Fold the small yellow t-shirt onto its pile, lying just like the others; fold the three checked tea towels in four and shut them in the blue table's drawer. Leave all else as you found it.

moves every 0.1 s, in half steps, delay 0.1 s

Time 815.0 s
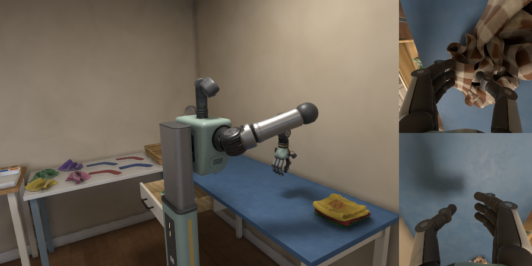C512 R615640614499600502414500448035t500473645i523525647m500526647r477525646e617546542 L509665757466593489588536530039t500529645i523472646m500472647r477472647e482561727

hold
hold
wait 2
Lt500499500i500501500m500501500r500501500
L497496495t500496499m500502500r500502500
Lt500489497i500505499m500506499r500506499
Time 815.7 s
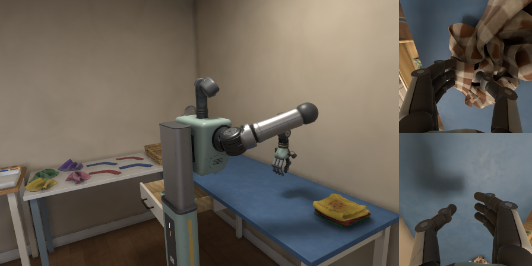C512 R615640614499600502414500448035t500473645i523525647m500526647r477525646e617546542 L508665757466593489588536530038t500529645i523473646m500473647r477473647e482562727

L497496497t500481494i500509498m500510498r500510498
L497496497t500477492i500513497m500513497r500513497
L495496497t500481493i500512497m500511497r500511497
Lt500488496i500509498m500509498r500508498
L497498495t500497501i500505500m500505500r500505500
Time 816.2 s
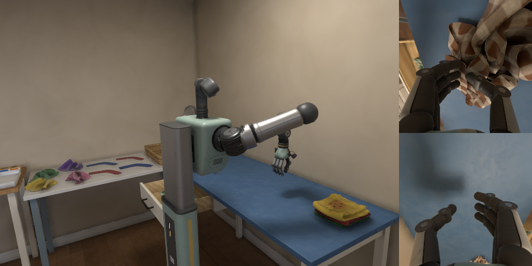C512 R615640614499600502414500448035t500473645i523525647m500526647r477525646e617546542 L508665757466593489588536530002t500506638i523486643m500486644r477486644e481561727

L497498495t500503503i500501501m500502501r500501501
L497496495t500504504i500500502m500501501
L497496495t500505504i500499502r500499502
L497496497t500505503i500499501m500499501
L497498497t500504502i500499501r500499501
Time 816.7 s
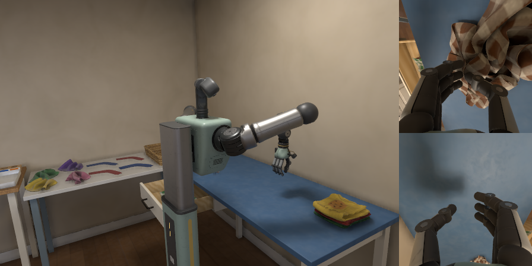C512 R615640614499600502414500448035t500473645i523525647m500526647r477525646e617546542 L507665757466593489589536530003t500509641i523487645m500488645r477488645e480561727

Lt500504502
Lt500507503i500497501m500496501r500497501
Lt500507502i500496501m500496501r500496501
hold
hold
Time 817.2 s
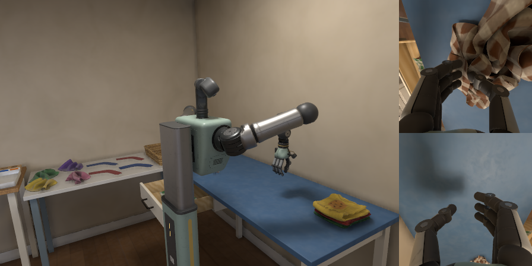C512 R615640614499600502414500448035t500473645i523525647m500526647r477525646e617546542 L507665757466593489588536530014t500516645i523484646m500484646r477485646e480561727

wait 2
Lt500501500
hold
L499500498
L499506498
L500510498
L500510498
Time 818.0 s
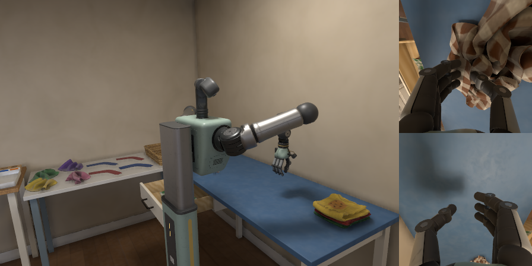C512 R615640614499600502414500448035t500473645i523525647m500526647r477525646e617546542 L507667757466593489589536530017t500519645i523483647m500484646r477484647e480562727

L501506496
hold
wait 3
Lt500496499i500502500m500502500r500502500
Lt500492497i500504499m500504499r500504499
Lt500489496i500506498m500506498r500506498
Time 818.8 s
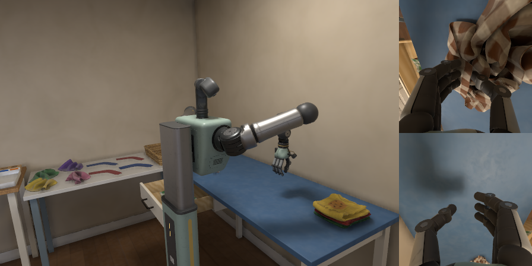C512 R615640614499600502414500448035t500473645i523525647m500526647r477525646e617546542 L507668757466593489589536530013t500516644i523484646m500485646r477485646e481563727

Lt500486494i500508497m500507497r500508497
Lt500489496m500506498
Lt500488495i500507498m500507498r500507498
L499498498
Lt500489494i500506498m500509497r500506498
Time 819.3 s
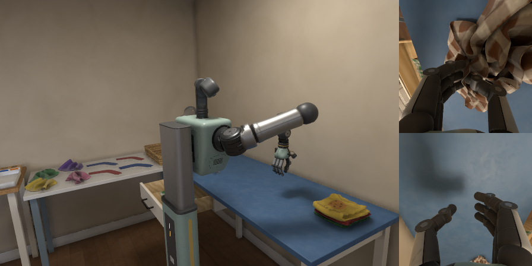C512 R615640614499600502414500448035t500473645i523525647m500526647r477525646e617546542 L507668757466593489588536530000t500504640i523494643m500489645r477495643e481563727

Lt500490495i500505499m500510497
Lt500489495i500505499m500511497r500504499
Lt500489494i500504499m500512496r500504499
Lt500488494i500504499m500513496
Lr500503499
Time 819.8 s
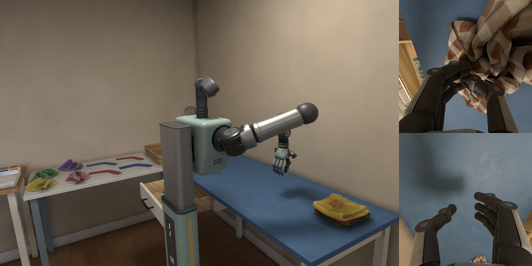C512 R615640614499600502414500448035t500473645i523525647m500526647r477525646e617546542 L507668757466593489588536530000t500502640i523499642m500488646r477499642e481563727

Lm500514495
Lt500488494i500502500m500515495r500503500
hold
L499494496t500488493m500516494
L501486494500500498500t500487493i500502500m500517494r500504499
L506476491501500494500i500502499
L513460489502500492500i500502499
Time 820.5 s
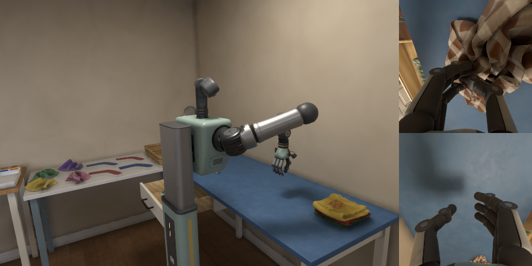C512 R615640614499600502414500448035t500473645i523525647m500526647r477525646e617546542 L508666757467594489589535530000t500501641i523502642m500488647r477501643e478562727

L520446484504500491500t500487492i500502499m500518493
L528442476505500489500t500486492r500503499
L534442467505498487500e477472495
L538448462505498489500m500519493e485474494
L543452457503498488500i500501500r500503498e493476494
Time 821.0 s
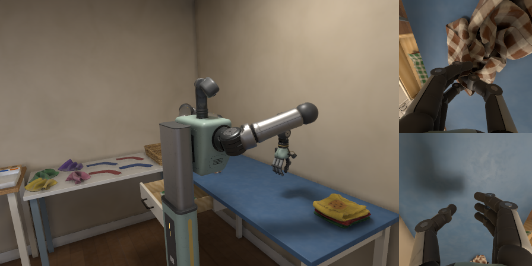C512 R614640614499600502414500448035t500473645i523525647m500526647r477525646e617546542 L515653751477597493592524531000t500500641i523504641m500487648r477502643e470555726

L546458453503498488500r500504498
L551460450503498488500t500486491
L549460448505498489500
L547460447505498489500m500520492
L547456449503498488500
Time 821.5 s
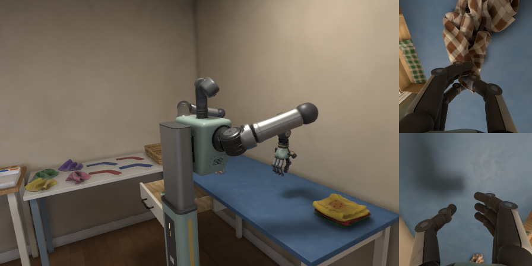C512 R615640614499600502414500448035t500473645i523525647m500526647r477525646e617546542 L528642739487599496593513534000t500500641i523505641m500487648r477503642e469551725

L544454453502498490500
L539452456502498490500e510474492
L537448457505498489500
L532444458504496491500
L530440460504496491500e509458486
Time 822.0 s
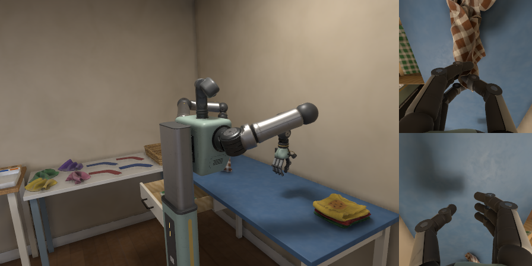C512 R615640614499600502414500448035t500473645i523525647m500526647r477525646e617546542 L540629727497600500593503536000t500500641i523505641m500487648r477503642e470545723

L530440462504498491500e508450481
L530438462504498491500e509448478
L529438464504496491500e509452478
L529434464504496491500e509460479
L529434464502496490500e510468482
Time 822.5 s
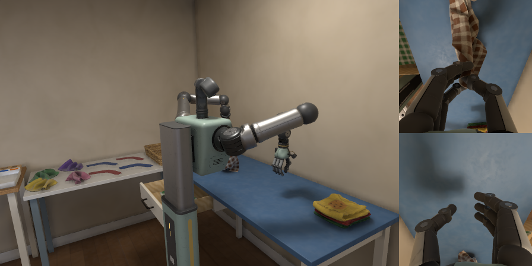C512 R615640614499600502414500448035t500473645i523525647m500526647r477525646e617546542 L548613718505600504592493539000t500500641i523505641m500487648r477504642e471532717

L527434465504498491500e510470482
L527432465504498491500e510458476
L521444470504498493500e507456471
L510468482e504474482
L502490492500498498500e503492495
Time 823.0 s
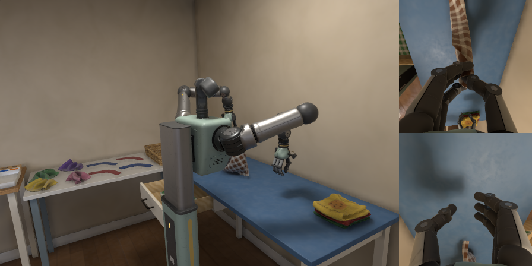C512 R615640614499600502414500448035t500473645i523525647m500526647r477525646e617546542 L555597710513599508590485540000t500500641i523505641m500487648r477504642e472523712

L500498500
hold
hold
hold
L510470484501500496500
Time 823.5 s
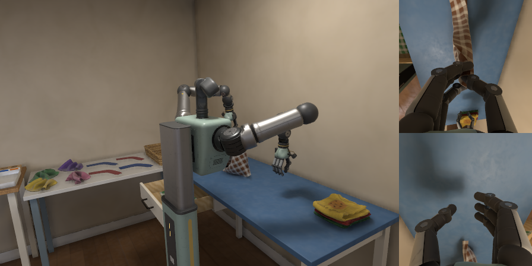C512 R615640614499600502414500448035t500473645i523525647m500526647r477525646e617546542 L555597710513599508590485541000t500500641i523505641m500487648r477504642e472523712

L523444471504498493500
L529434464507496489500
L528436461505496489500
L527434465505498489500
L526434467505498487500e509468471
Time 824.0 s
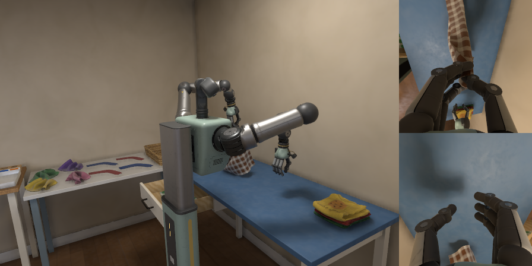C512 R615640614499600502414500448035t500473645i523525647m500526647r477525646e617546542 L562583702521597512587476543000t500500641i523505641m500487648r477504642e474516706

L526436467505496487500e507468469
L527436465507496487500
L527434465507498487500
L526434467505498487500
L526436469505496487500
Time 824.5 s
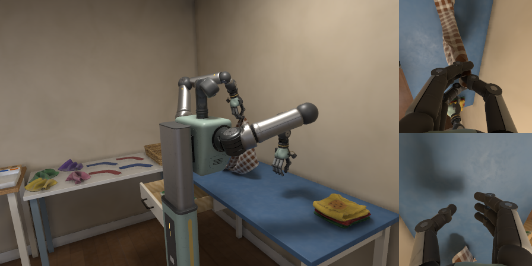C512 R615640614499600502414500448035t500473645i523525647m500526647r477525646e617546542 L571564693532593519582463543000t500499641i523505641m500487648r477504642e476508698

L526434469505496487500
L526434469505498487500e513472462
L526436469505498487500e507466452
L526434469507496487500e505464446
L526434469507496487500e508470450
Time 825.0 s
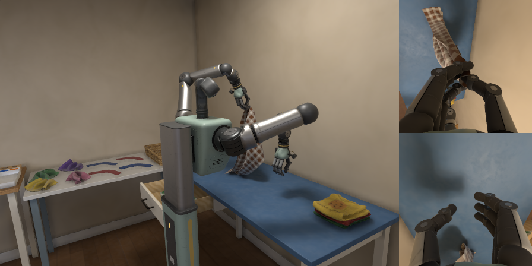C512 R615640614499600502414500448035t500473645i523525647m500526647r477525646e617546542 L578548686541588524576452543000t500499640i523505641m500487648r477504642e477500686

L525434471505498487500
L525434473505500489500
L525434473507500489500
L525434473507500489500t500487492i500501500
L525432473507500489500
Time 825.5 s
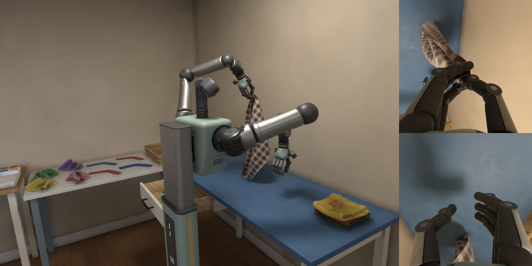C512 R615640614499600502414500448035t500473645i523525647m500526647r477525646e617546542 L586530678550582529570442541000t500499640i523505641m500487649r477504642e481494675

L525434473507500489500
L522440476507500489500
L519448482506500491500
L511462488504500493500e509492471
L506476493
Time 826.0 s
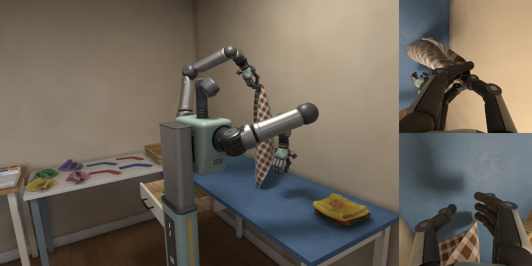C512 R615640614499600502414500448035t500473645i523525647m500526647r477525646e617546542 L592515672556575534565434538000t500499640i523506641m500487649r477504642e485491664

hold
L498496500500500498500
hold
hold
hold
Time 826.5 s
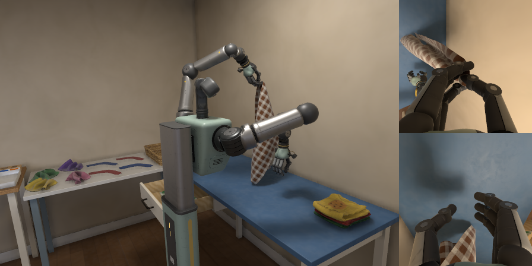C512 R615640614499600502414500448035t500473645i523525647m500526647r477525646e617546542 L593513672557574534564433538000t500499640i523506641m500487649r477504642e485491663

hold
L494500501
hold
hold
hold
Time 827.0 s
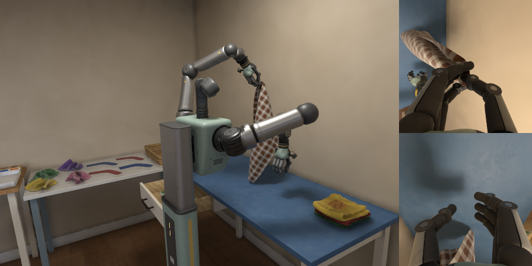C512 R615640614499600502414500448035t500473645i523525647m500526647r477525646e617546542 L593513672558574534564433537000t500499640i523506641m500487649r477504642e485491664

hold
hold
hold
hold
hold
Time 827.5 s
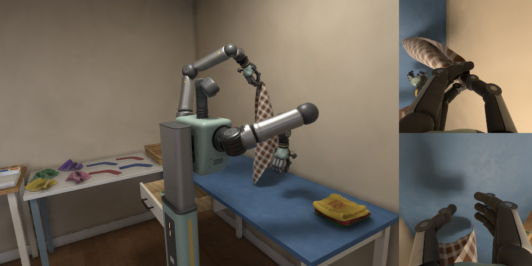C512 R615640614499600502414500448035t500473645i523525647m500526647r477525646e617546542 L593513672558574534564433538000t500499640i523506641m500487649r477504642e485491664

hold
hold
hold
hold
hold
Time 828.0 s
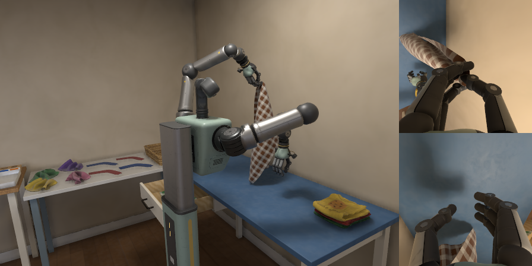C512 R615640614499600502414500448035t500473645i523525647m500526647r477525646e617546542 L593513672558574534564433538000t500499640i523506641m500487649r477504642e485491664

hold
hold
hold
hold
hold
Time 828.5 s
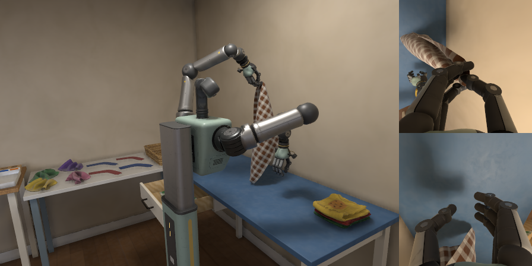C512 R615640614499600502414500448035t500473645i523525647m500526647r477525646e617546542 L593513672558574534564433538000t500499640i523506641m500487649r477504642e485491664

hold
hold
hold
hold
hold
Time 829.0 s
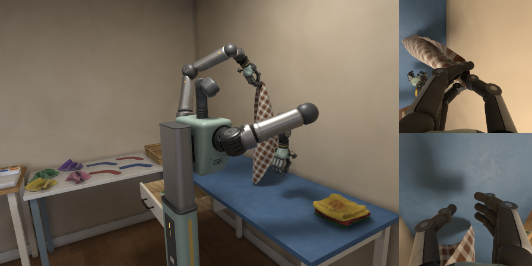C512 R615640614499600502414500448035t500473645i523525647m500526647r477525646e617546542 L593513672558574534564433538000t500499640i523506641m500487649r477504642e485491664

hold
hold
hold
hold
hold
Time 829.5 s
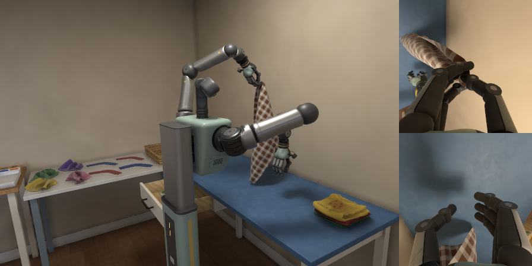C512 R615640614499600502414500448035t500473645i523525647m500526647r477525646e617546542 L593513672558574534564433538000t500499640i523506641m500487649r477504642e485491664

hold
hold
hold
hold
hold
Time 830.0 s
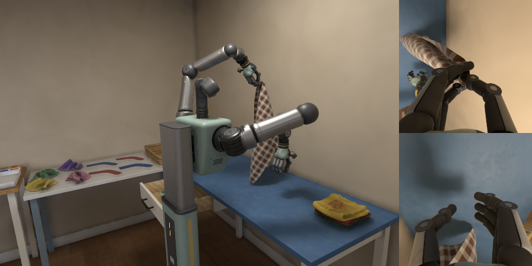C512 R615640614499600502414500448035t500473645i523525647m500526647r477525646e617546542 L593513672558574534564433538000t500499640i523506641m500487649r477504642e485491664

hold
hold
hold
hold
hold
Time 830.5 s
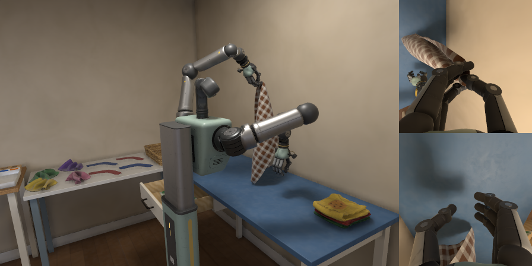C512 R615640614499600502414500448035t500473645i523525647m500526647r477525646e617546542 L593513672558574534564433538000t500499640i523506641m500487649r477504642e485491664

hold
hold
hold
hold
hold
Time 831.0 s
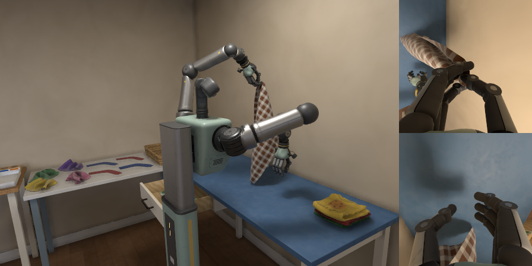C512 R615640614499600502414500448035t500473645i523525647m500526647r477525646e617546542 L593513672558574534564433538000t500499640i523506641m500487649r477504642e485491664

hold
hold
hold
hold
hold
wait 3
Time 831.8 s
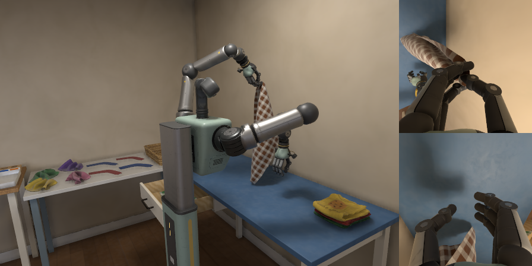C512 R615640614499600502414500448035t500473645i523525647m500526647r477525646e617546542 L593513672558574534564433538000t500499640i523506641m500487649r477504642e485491664

hold
hold
hold
hold
hold
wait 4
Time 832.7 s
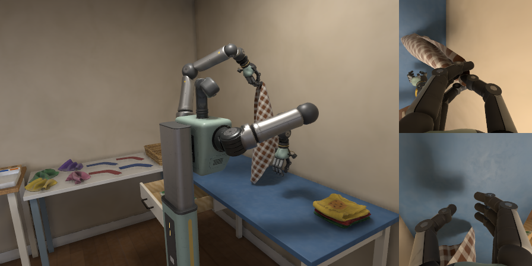C512 R615640614499600502414500448035t500473645i523525647m500526647r477525646e617546542 L593513672558574534564433538000t500499640i523506641m500487649r477504642e485491664

hold
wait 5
R496496493500502500500 L499498498
R494494482500506500500t500499500i500501500r500501500e496490489 L499498496
R491490467500512500500e494484474 L503496488
R488486456500516500500i500502500m500501500r500502500e495492460 L506494483
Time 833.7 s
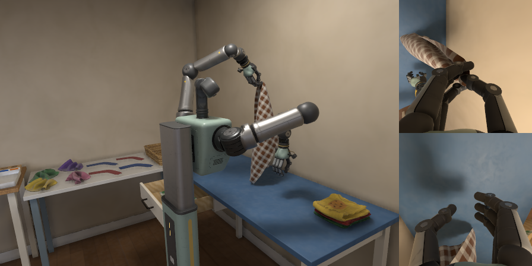C512 R614639611499600502412500452035t500472645i523526647m500526647r477526646e617544539 L594513671558574534564433538000t500499640i523506641m500487649r477504642e486490663

R485484443498520500500t500499500i500501500r500501500e495494452 L510494476
R484484437498524500500t500499500i500501500m500502500r500501500e487480450 L513494472
R484486439498524500500i500501500r500501500e485480449 L514496468
R483488443498524500500t500498500e487490450 L514496466
R482490444498524500500i500501500m500501500r500501500e491504453 L518498465
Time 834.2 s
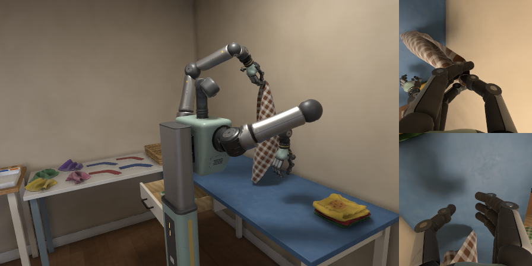C512 R610636595500600501404500472038t500471645i523527647m500527647r477527646e613540524 L598512663557574534564433537000t500499640i523506641m500487649r477504642e490490657

R481494448498524500500i500501500m500501500r500501500e492508455 L519498463
R483496451498526500500i500501500r500501500 L519498461
R482498453498528500500t500499500i500502500m500501500r500502500 L518498457
R482498455500528500500m500501500 L520500451
R481498457500528500500t500499500m500501500 L520500449e526504453
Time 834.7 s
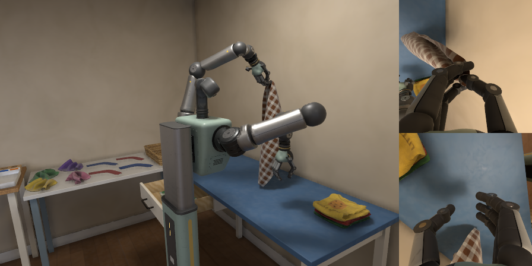C512 R606635581500600501400500496041t500470645i523529647m500528647r477529647e611543511 L604512652557575534564433538000t500499640i523506641m500487649r477504642e498490647

R481498459500528500500t500499500i500501500m500501500r500501500 L521500445
R482498461498528500500t500498500i500501500m500502500r500501500 L522500441
R483498465498526501500 L521502443
R486498474500522502500m500501500e486498474 L520502451
R490498483500516500500e487490485 L512500466
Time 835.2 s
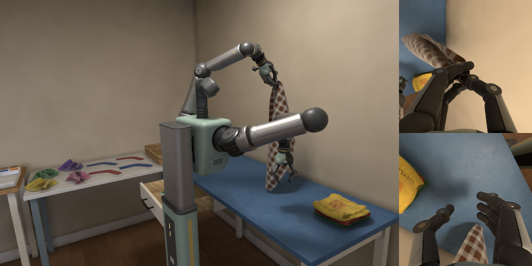C512 R603635571500600500402500521044t500468645i523530647m500530647r477530647e607546501 L611513637557575534564433538000t500499640i523506641m500487649r477504642e505493634

R492498492e492490492 L505500481
R492498498500504500500e497496497
R496498501 L496498501
L496498501
hold
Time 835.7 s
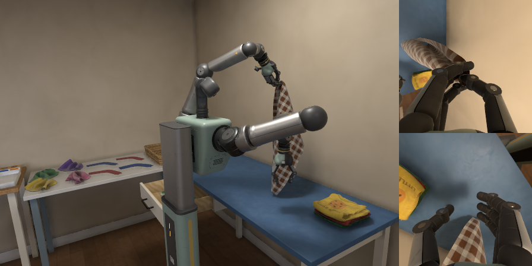C512 R602635570500600500403500525044t500468645i523530647m500530647r477530647e606544499 L612513634557574534564433538000t500499640i523506641m500487649r477504642e506494631

hold
hold
R496498501
R493498503
hold
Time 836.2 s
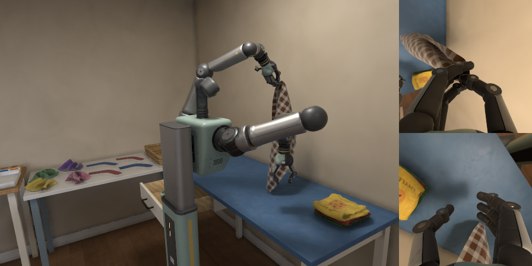C512 R602635570500600500403500525044t500468645i523530647m500530647r477530647e606544499 L612513634557574534564433538000t500499640i523506641m500487649r477504642e506494631

hold
hold
hold
hold
L493502504
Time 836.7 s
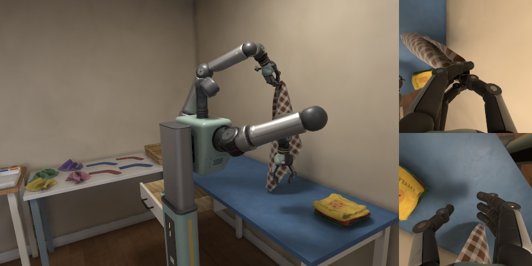C512 R602635570500600500403500525044t500468645i523530647m500530647r477530647e606544500 L612513634557574534564433538000t500499640i523506641m500487649r477504642e506494631

L488506509
L481512520498500501500
L475520527497500503500
L469526534497500503500
L467530537497500503500
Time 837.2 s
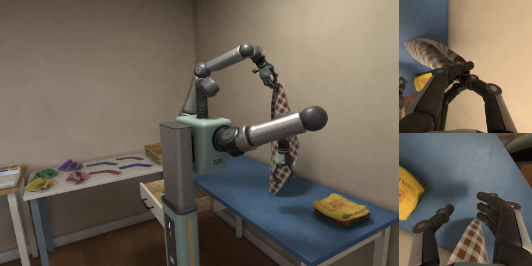C512 R602635570500600501403500525044t500468645i523530647m500530647r477530647e606544500 L607518640556576533566435539000t500499640i523506641m500487649r477504642e502491641

L464530539497500503500
L465530537497500505500
L465528537
L464528539497500505500e475502544
L462526538497500505500
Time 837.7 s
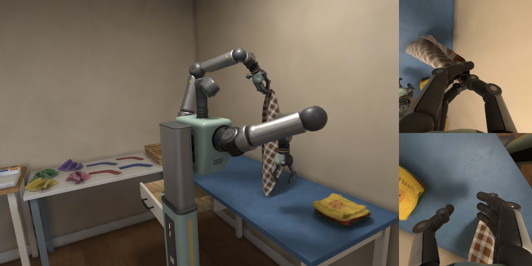C512 R602635570500600501403500525044t500468645i523530647m500530647r477530647e606544499 L600526649553579531568439540000t500499640i523506641m500487649r477504642e495491656

L462526538497500505500
L462526538497500505500
L462526538497500505500
L462526538497500505500
L462526538497500505500
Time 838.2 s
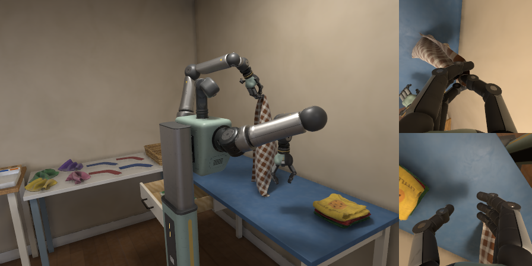C512 R602635570500600501403500525044t500468645i523530647m500530647r477530647e606545499 L590534660549582529571443542000t500499640i523506641m500487649r477504642e488492668

L463526536499500506500
L463528536499500506500
L463528536497498505500
L462528538497498505500e474512533
L462528538496500507500
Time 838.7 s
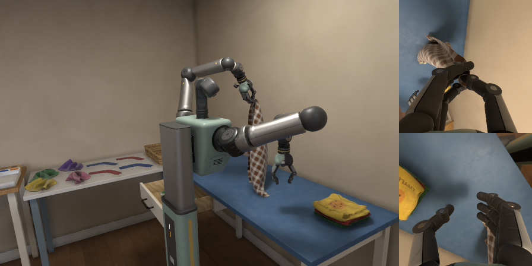C512 R602635570500600501403500525044t500468645i523530647m500530647r477530647e606545499 L581541670545585527573448543000t500499640i523506641m500487649r477504642e481496678

L463528536496500507500
L463528536494500507500
L463528536497500505500
L463528536497500505500
L463528536496500507500
